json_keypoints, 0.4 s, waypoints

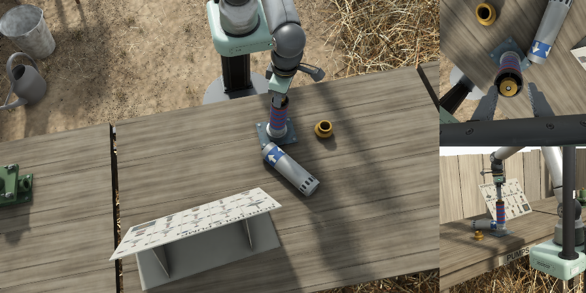R 526 33 235, 0 -2 -100, 84 -54 1, 46. Base. Camera 1102 -170 1124, -45 1 -89, 17 98 -8
{"arm": {"points": [526.2, 34.5, 354.5, 498.1, 50.4, 234.4, 553.6, 15.0, 234.8]}, "base": [0.0, 0.0, 0.000]}

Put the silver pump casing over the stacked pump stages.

{"arm": {"points": [563.8, 24.2, 367.9, 512.5, 10.1, 248.3, 617.0, 16.9, 248.5]}, "base": [-0.1, 0.5, 0.000]}
